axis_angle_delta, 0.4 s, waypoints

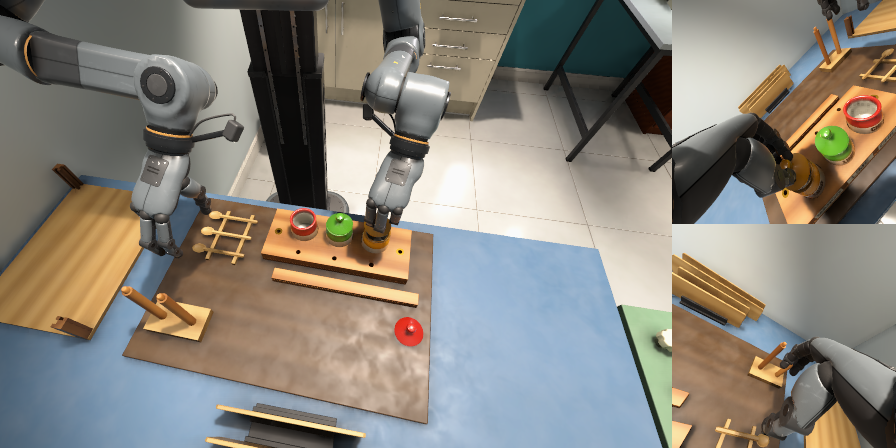R 509 -76 184, 0 0 -100, 93 -36 0, 72, tips 17 2 124, 28 91 124, 6 91 125, -13 40 67. L 433 252 128, 0 1 -100, -94 35 0, 9, tips 17 -33 123, 25 -59 124, 6 -58 125, -14 -42 56. Base. Camera 785 184 631, -55 -2 -83, -4 100 0

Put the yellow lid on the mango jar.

right position: 0.0 0.0 0.0; gripper: 7.2; thumb: 0.0 0.0 0.0; index: 0.0 -0.1 0.0; middle: 0.0 0.0 0.0; ring: 0.0 0.0 -0.1
left position: 0.0 0.0 -0.7; rotation: 0.99 -0.11 0.00 0.9; gripper: 0.0; thumb: 0.0 -0.9 -0.2; index: 0.0 0.4 -0.1; middle: 0.0 0.5 -0.2; ring: 0.0 0.0 0.0
base: 0.0 0.0 0.0
